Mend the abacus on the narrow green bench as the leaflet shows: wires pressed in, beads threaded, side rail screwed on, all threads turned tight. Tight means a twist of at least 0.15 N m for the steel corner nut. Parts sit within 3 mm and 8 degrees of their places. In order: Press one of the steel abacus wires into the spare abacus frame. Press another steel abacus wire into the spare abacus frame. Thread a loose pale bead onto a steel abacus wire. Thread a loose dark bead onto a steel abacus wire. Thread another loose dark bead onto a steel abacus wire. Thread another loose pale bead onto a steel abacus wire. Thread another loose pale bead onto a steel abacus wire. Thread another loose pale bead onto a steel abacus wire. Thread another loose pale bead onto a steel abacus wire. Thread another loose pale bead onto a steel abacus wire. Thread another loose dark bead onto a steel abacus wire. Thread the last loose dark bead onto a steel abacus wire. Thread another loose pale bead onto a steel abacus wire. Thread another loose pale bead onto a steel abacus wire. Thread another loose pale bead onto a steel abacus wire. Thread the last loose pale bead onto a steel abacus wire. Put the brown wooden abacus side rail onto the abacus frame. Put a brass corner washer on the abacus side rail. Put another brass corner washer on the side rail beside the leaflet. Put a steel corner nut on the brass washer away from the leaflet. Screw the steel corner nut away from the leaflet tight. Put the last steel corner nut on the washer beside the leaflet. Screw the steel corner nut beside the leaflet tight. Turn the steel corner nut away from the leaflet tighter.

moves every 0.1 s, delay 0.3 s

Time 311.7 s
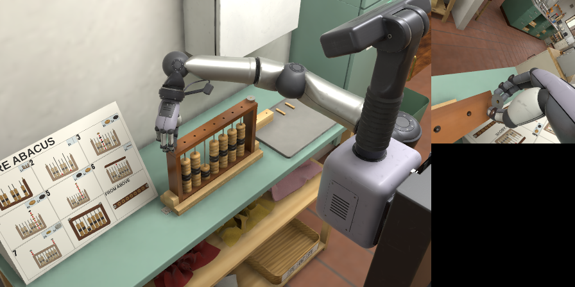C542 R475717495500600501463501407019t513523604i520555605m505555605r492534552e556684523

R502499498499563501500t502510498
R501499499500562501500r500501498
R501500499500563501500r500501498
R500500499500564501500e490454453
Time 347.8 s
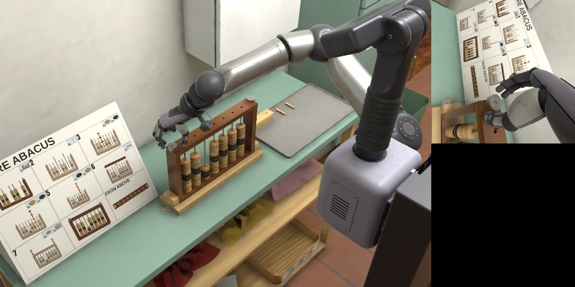C542 R476714495500600500400500508035t513516604i520563606m505563605r492534555e568659522

R500492499
hold
R500499499
hold
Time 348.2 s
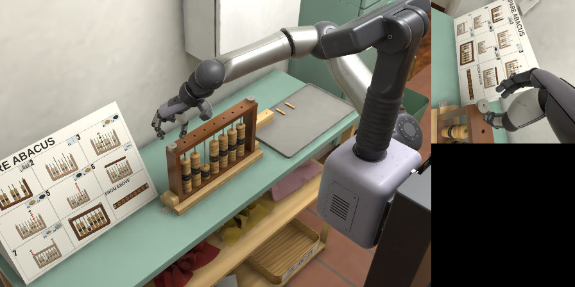C542 R476707495500600500400500508035t513516604i520563606m505563605r492534555e569657521

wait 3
Rt500497501i500503501m500497499
Rt500490501i498511501m499486491
Rt500481501i496520500m499475475
Rt500478499i495521498m500478465
Rt500483498i495515497m501488468
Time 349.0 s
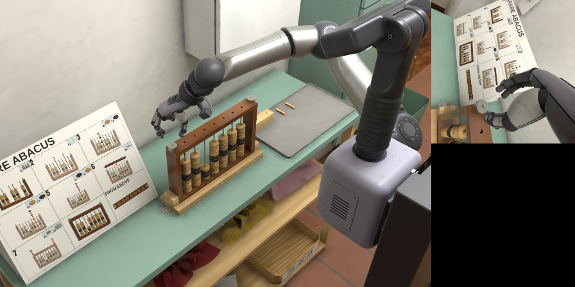C542 R476707495500600500400500508036t513514605i520565606m505562604r492534555e569657521

hold
Rt500496499i498503499
Rm500500497
Rt500503501i499497501
